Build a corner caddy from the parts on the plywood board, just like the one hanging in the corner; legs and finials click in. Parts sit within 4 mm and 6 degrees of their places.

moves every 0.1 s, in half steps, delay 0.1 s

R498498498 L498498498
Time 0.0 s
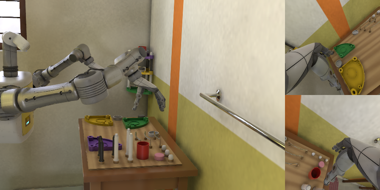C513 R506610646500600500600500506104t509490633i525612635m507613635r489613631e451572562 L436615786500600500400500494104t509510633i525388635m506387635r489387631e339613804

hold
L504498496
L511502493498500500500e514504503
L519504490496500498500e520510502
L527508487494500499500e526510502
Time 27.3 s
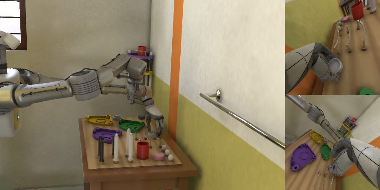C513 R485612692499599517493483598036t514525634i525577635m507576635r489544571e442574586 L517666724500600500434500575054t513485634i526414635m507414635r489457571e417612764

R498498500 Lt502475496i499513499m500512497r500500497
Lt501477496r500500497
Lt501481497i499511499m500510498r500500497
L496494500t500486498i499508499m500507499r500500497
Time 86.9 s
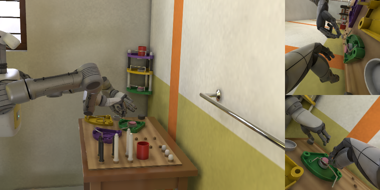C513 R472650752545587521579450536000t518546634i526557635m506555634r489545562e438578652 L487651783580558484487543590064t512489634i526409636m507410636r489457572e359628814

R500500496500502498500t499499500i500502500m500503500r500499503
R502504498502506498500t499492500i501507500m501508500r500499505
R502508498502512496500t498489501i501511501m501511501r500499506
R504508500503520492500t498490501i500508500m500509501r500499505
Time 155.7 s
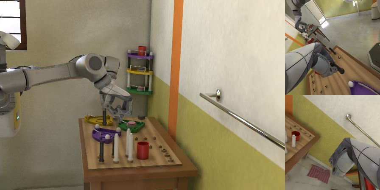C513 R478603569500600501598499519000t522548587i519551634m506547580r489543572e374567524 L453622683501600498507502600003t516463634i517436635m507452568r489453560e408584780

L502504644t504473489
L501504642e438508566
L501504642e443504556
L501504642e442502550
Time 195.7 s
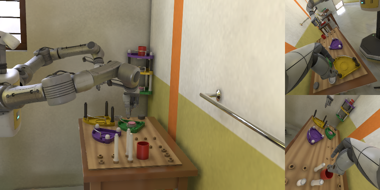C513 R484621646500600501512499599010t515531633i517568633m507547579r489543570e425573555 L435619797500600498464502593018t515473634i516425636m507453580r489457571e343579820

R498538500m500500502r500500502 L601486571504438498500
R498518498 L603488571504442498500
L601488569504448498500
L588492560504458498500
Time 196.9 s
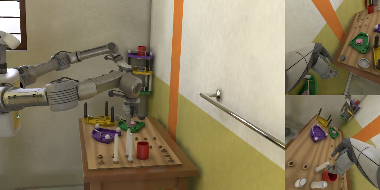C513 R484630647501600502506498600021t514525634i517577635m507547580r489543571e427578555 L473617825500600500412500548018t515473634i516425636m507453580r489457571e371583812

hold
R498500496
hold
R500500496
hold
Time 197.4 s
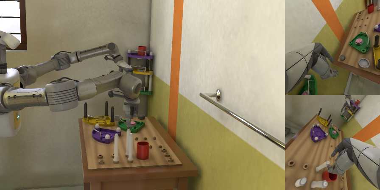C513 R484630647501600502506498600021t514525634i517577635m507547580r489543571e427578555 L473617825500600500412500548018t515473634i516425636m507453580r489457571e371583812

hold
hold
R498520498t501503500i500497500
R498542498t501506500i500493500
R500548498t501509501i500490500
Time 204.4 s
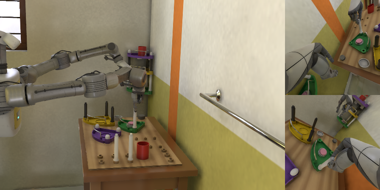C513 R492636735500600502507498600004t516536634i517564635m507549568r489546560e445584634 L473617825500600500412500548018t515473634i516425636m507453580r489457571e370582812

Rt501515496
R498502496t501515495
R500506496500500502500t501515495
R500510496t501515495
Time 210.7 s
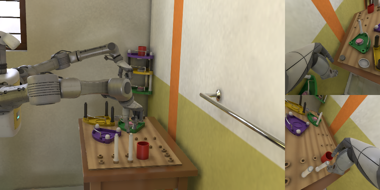C513 R488631631501600502556498583021t514525634i516577635m507547580r489544571e414571544 L473617824500600500412500548018t515473634i516425636m507453580r489457571e371582812

R496540500t501507500i500495501
R498546500t502510500i500491500
R498536500t502511500i500489500
R498522500t501504500i500493500
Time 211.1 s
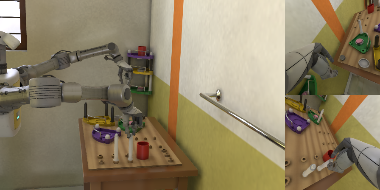C513 R488638631501600502556498583009t516533635i517570636m507547580r489544571e415574544 L473617824500600500412500548018t515473634i516425636m507453580r489457571e371582812

R498510498t501504500i501494500
Rt501511496i502487496m500500499r500500499
Rt503524491i504477491m500500496r500500497
Rt503528488i505473488
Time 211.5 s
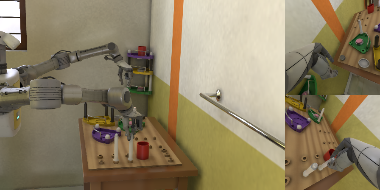C513 R488640631501600502556498583003t516536634i517565636m507547579r489544571e416575544 L473617824500600500412500548018t515473634i516425636m507453580r489457571e371582812

Rt502520492i503481492m500500497r500500497
Rt501511496i502490496m500500497r500500497
Rt501511496m500500497r500500497
Rt501514496i502487496m500500497r500501497
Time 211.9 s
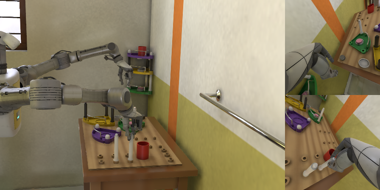C513 R488640631501600502556498583003t516537634i517565635m507547575r489544566e416575544 L473617824500600500412500548018t515473634i516425636m507453580r489457571e371582812

R498496500t501515495i502486495m500500497r500501497
R498492500t501515495m500500497r500501497
R498488498t501514495m500500497r500501497
R498486498t501515495m500500497
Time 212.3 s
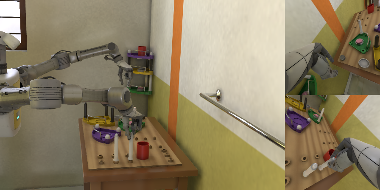C513 R488640631501600502556498583003t516537634i517565635m507548571r489545562e416575544 L473617824500600500412500548018t515473634i516425636m507453580r489457571e371582812

R498484498t501514495m500501497r500501498
R498484498t501515495r500501499e503490506
R498480498t501515495
R498474500t501514495
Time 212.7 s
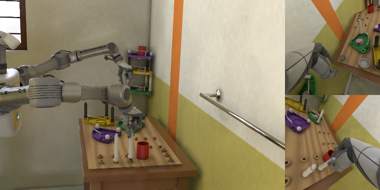C513 R488637631501600502556498583004t516537634i517565635m507548568r489546560e415573544 L473617824500600500412500548018t515473634i516425636m507453580r489457571e371582812

R498464504t501514495
R498442516t501514495
R493422535t501515495
R490414567t501516495i502484495
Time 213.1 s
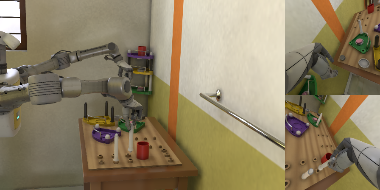C513 R488627633501600502556498583004t516537634i517565635m507549568r489546560e415571545 L473617824500600500412500548018t515473634i516425636m507453580r489457571e371582812

R485422600t501514495i502486495e544464562
R485444622t501514496e554466577
R484464632t501514496e558476587
R483482634t501516495i503484495e559486593
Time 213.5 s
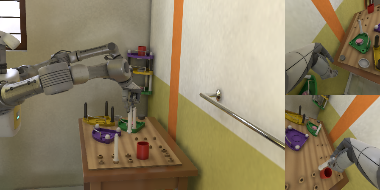C513 R485614655501600501556498583004t516537634i517565635m507549568r489546560e422564555 L473617824500600500412500548018t515473634i516425636m507453580r489457571e371582812

R481490634t502520493i503481493e556488599
R481492636t502523491i504478491e552490606
R483494636t503526490i505475489e547492612
R483494636t503529488i505472487e541496617
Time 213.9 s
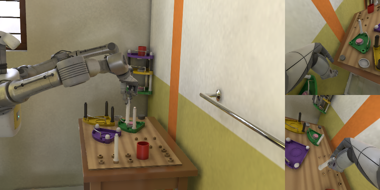C513 R482611683500600501556499583003t516537634i517565635m507548568r489546560e433560576 L473617824500600500412500548018t515473634i516425636m507453580r489457571e371582812

R483496636t503532486i506469485e534500621
R483494636t503531486e526500626
R483494634t503531486e518502629
R483494636t503531486e509504632
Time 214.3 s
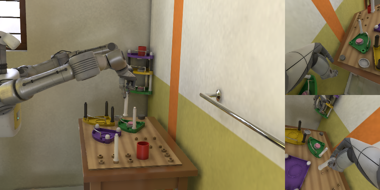C513 R478611712500600501556499583002t517538634i518565635m507548568r489546560e440558600 L473618825500600500412500548018t515473634i516425636m507453580r489457571e371582812

R483496634t503531486e501512635
R483496634t503531486e491514637
R483496636t503531486e479516641
R483502634t503530486e471526643
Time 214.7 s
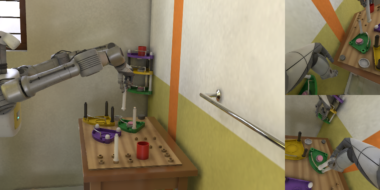C513 R475610741500600500556500583002t517538634i518565635m507548568r489546560e439559628 L473618825500600500412500548018t515473634i516425636m507453580r489457571e370582812

R484514632t503530486i505470485e461538644
R486538624t503530486e455554641
R487562612t503530486i505469485e450570631
R491580579t503530486e461574596
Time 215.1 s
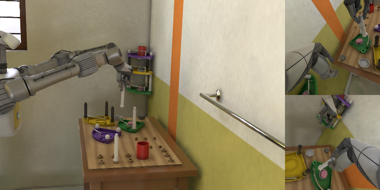C513 R471615768500600500556500583002t517538633i518565635m507548568r489546560e432565657 L473618825500600500412500548018t515473634i516425636m507453580r489457571e370582812

R496586545t503530486e477564556
R500570516t503530486e494552527
R500546502t504530486e501538512
R500524496t503527488i504472487e501522506
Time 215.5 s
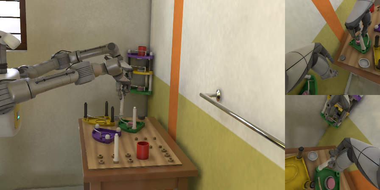C513 R471631777501600501556499583002t517538633i518565635m507548568r489546560e426577671 L473617824500600500412500548018t515473634i516425636m507453580r489457571e371582812

R498510496t502520493i503479492m500500499r500501499
Rt501513496i501486495
Rt502513496
Rt502514496
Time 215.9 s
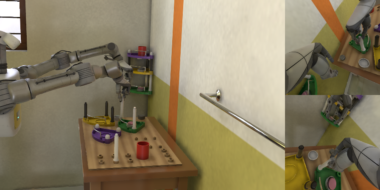C513 R471633778501600501556498583003t516537634i518565635m507548567r489547559e427579671 L473617825500600500412500548018t515473634i516425636m507453580r489457571e370582812

Rt502515495m500500501r500499501
hold
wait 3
R497498494
hold
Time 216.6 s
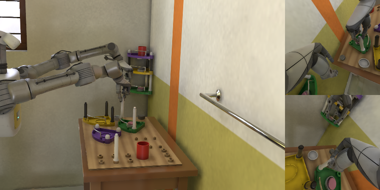C513 R471633777501600502556498583004t516537634i517565635m507548567r489546560e427579670 L473617825500600500412500548018t515473634i516425636m507453580r489457571e371582812

R497496494
hold
hold
R498502496
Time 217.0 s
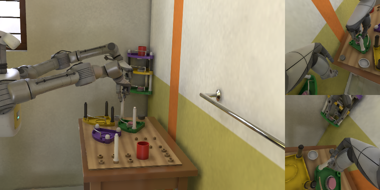C513 R471633777501600502556498583004t516537634i517565635m507548567r489546560e427579670 L473617824500600500412500548018t515473634i516425636m507453580r489457571e371582812

R498506496
R498508496
R498504496
R496504496
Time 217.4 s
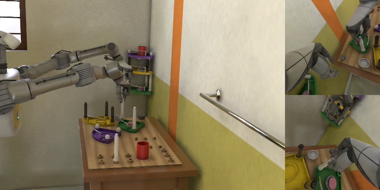C513 R471634777501600501556498583004t516537634i517565635m507548567r489546560e427579670 L473618825500600500412500548018t515473634i516425636m507453580r489457571e371582812

R496504496
hold
R498500496
hold
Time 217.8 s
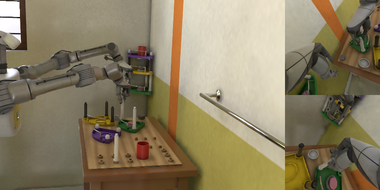C513 R471636777501600501556498583004t516537634i517565635m507548567r489546560e428580670 L473617824500600500412500548018t515473634i516425636m507453580r489457571e370582812

hold
hold
R498502496
R498508496
R496512496
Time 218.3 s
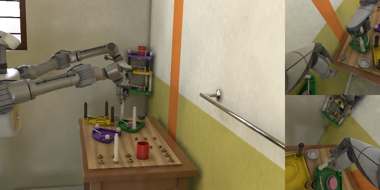C513 R471636777501600502556498583004t516537634i517565635m507548567r489546560e428580670 L473617824500600500412500548018t515473634i516425636m507453580r489457571e370582812

R496514496
R498516496t502516495i502484495
R498520496t503519493i503481493
R498522496t503522492i504478491
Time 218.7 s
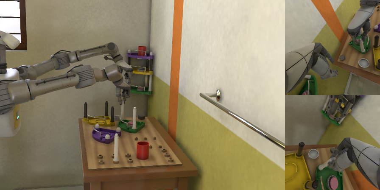C513 R471638777502600502556497583003t516538634i517565635m507548568r489546560e428581670 L473617824501600500412500548018t515473634i516425636m507453580r489457571e371582812

Rt504525490i505474489
Rt503528488i505472487
Rt503531486i506469485
R498516496t502524491i504476490 Lt500501500i500499500
R498506496t500508498i500492498 Lt500502500i500498500
R498498496t500499500i500501500
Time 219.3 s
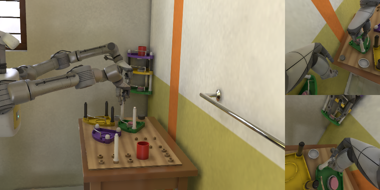C513 R471638777502600502556497583002t517538633i517565635m507548568r489546560e428582670 L473617824500600500412500548018t515473634i516425636m507453580r489457571e371582812

R498496496
Rt500500499
Rt500500499i500501500
Rt500498500i500503500
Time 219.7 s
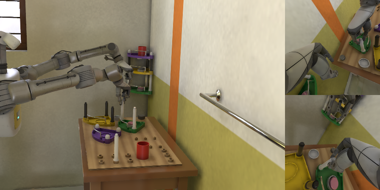C513 R471638777501600502556498583006t516536634i517567635m507548568r489546560e428582670 L473618825500600500413500548021t514475634i516423636m507453580r489457571e371582812

Rt499493500i500507500m500499503r500499503
R498494496t499492501m500497505r500498506
R498482496m500499507r500497507
R498464496m500500507r500499506 L498494496
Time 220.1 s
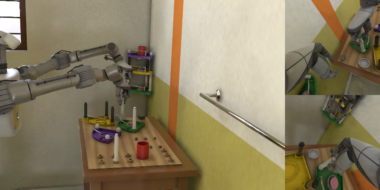C513 R471637777501600502556498583014t515530634i517573635m507547571r489545563e428581670 L473617824500600500412500548021t514475634i516423636m507453580r489457571e371582812

R497438494m500501506r500500505 L498482496
R497412492m500500502r500500503e483460510 L497462492
R500390482m500500502e482446504 L496436480
R503376468m500500502e489442493 L496418462
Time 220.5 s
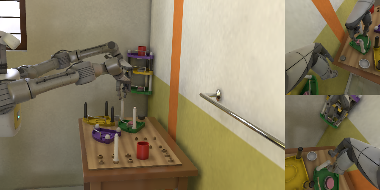C513 R471626777501600502556498583017t515527634i517575635m507547578r489544571e427575670 L473614824500600500412500548021t514475634i516423636m507453580r489457571e371581812

R509376447500502500500e501442472 L497414428
R515388428e510444453 L498426398
R521404408e522448432 L498446376500502500500
R524418395e526454415 L497468364
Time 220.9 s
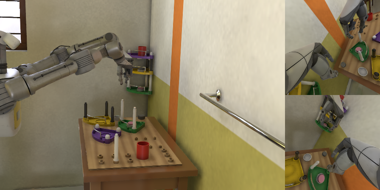C513 R473602767502600502557498582017t515527634i517575635m507547580r489543571e427562662 L473598811501600500412500548021t514475634i516423636m507453580r489457571e370574811

R527436383498502502500e529464405 L497486360
R530450377e526474397 L497494360498502500500
R532464370498502502500e524484393 L497498360
R532474368e520490392 L497502358498504500500
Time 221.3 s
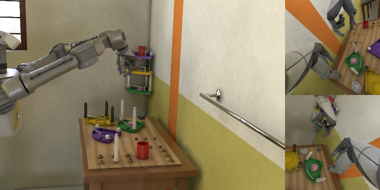C513 R479588745501600501557498582017t515527634i517575635m507547580r489543571e433552640 L473594783501600501413500549021t514475634i516423636m507453580r489457571e370571810

R532482368498502502500e516498392 L497500358
R533488366e512504394 L497500360
R533494366498502502500e506508397 L497500360498502498500
R533496366498504502500e501510401 L497500360
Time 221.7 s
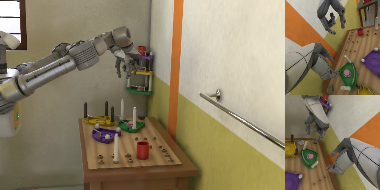C513 R486583718501600501558498581017t515527634i517575635m507547580r489543571e437550616 L473594754500600500414500550021t514475634i516423636m507453580r489457571e377569806

R533496366e495512404 L495500360
R533494366e491514408 L495498360498502500500
R532494368e488516415 L497500360500504500500
R532492368498502500500e487516423 L497500360
